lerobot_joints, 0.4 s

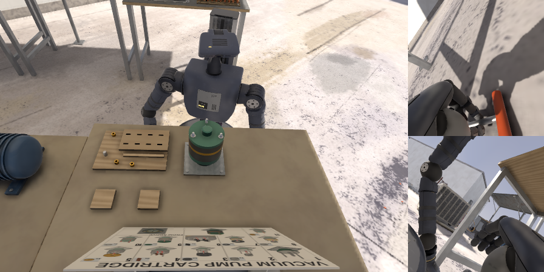R joints -6 32 -34 96 122 -55 -108, 300 -22 344, 3 76 -65, 2 64 76, 38, tips 15 20 125, 21 73 125, 4 73 125, -12 74 122, -27 76 109. L joints -6 19 -28 52 -60 -16 86, 349 301 26, 4 16 -99, -100 1 -4, 0, tips 12 -35 124, 17 -53 126, 6 -43 69, -10 -40 62, -21 -39 56. Torso joints 282. Base. Camera 1024 144 1490, -65 -11 -75, -23 97 6
{"right_j1.pos": -5.7, "right_j2.pos": 32.2, "right_j3.pos": -33.8, "right_j4.pos": 96.1, "right_j5.pos": 121.5, "right_j6.pos": -55.4, "right_j7.pos": -108.2, "right_grip.pos": 39, "right_thumb_x.pos": 14.7, "right_thumb_y.pos": 20.2, "right_thumb_z.pos": 124.5, "right_index_x.pos": 21.1, "right_index_y.pos": 72.9, "right_index_z.pos": 125.3, "right_middle_x.pos": 3.8, "right_middle_y.pos": 73.3, "right_middle_z.pos": 125.4, "right_ring_x.pos": -12.4, "right_ring_y.pos": 73.9, "right_ring_z.pos": 121.5, "right_little_x.pos": -27.2, "right_little_y.pos": 75.7, "right_little_z.pos": 109.0, "left_j1.pos": -5.7, "left_j2.pos": 19.0, "left_j3.pos": -28.3, "left_j4.pos": 52.1, "left_j5.pos": -59.7, "left_j6.pos": -15.9, "left_j7.pos": 86.0, "left_grip.pos": 0, "left_thumb_x.pos": 11.9, "left_thumb_y.pos": -35.4, "left_thumb_z.pos": 123.9, "left_index_x.pos": 17.4, "left_index_y.pos": -52.8, "left_index_z.pos": 125.5, "left_middle_x.pos": 6.5, "left_middle_y.pos": -43.5, "left_middle_z.pos": 69.5, "left_ring_x.pos": -9.6, "left_ring_y.pos": -40.0, "left_ring_z.pos": 61.6, "left_little_x.pos": -20.7, "left_little_y.pos": -39.3, "left_little_z.pos": 56.0, "t1.pos": 282.2, "forward.pos": 0.0, "left.pos": 0.0, "turn_left.pos": 0.0}

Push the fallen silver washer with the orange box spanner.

{"right_j1.pos": -5.2, "right_j2.pos": 31.9, "right_j3.pos": -33.9, "right_j4.pos": 95.6, "right_j5.pos": 121.4, "right_j6.pos": -55.5, "right_j7.pos": -108.1, "right_grip.pos": 39, "right_thumb_x.pos": 14.7, "right_thumb_y.pos": 20.8, "right_thumb_z.pos": 124.7, "right_index_x.pos": 21.4, "right_index_y.pos": 72.7, "right_index_z.pos": 125.8, "right_middle_x.pos": 3.9, "right_middle_y.pos": 72.5, "right_middle_z.pos": 125.4, "right_ring_x.pos": -12.3, "right_ring_y.pos": 73.3, "right_ring_z.pos": 122.2, "right_little_x.pos": -27.4, "right_little_y.pos": 74.9, "right_little_z.pos": 109.2, "left_j1.pos": -10.2, "left_j2.pos": 29.8, "left_j3.pos": -35.5, "left_j4.pos": 74.7, "left_j5.pos": -32.7, "left_j6.pos": -26.2, "left_j7.pos": 70.7, "left_grip.pos": 0, "left_thumb_x.pos": 19.2, "left_thumb_y.pos": -53.5, "left_thumb_z.pos": 118.0, "left_index_x.pos": 20.0, "left_index_y.pos": -34.8, "left_index_z.pos": 117.9, "left_middle_x.pos": 6.5, "left_middle_y.pos": -43.5, "left_middle_z.pos": 64.6, "left_ring_x.pos": -9.6, "left_ring_y.pos": -40.9, "left_ring_z.pos": 56.9, "left_little_x.pos": -21.0, "left_little_y.pos": -40.3, "left_little_z.pos": 52.5, "t1.pos": 282.5, "forward.pos": 0.0, "left.pos": 0.0, "turn_left.pos": 0.0}
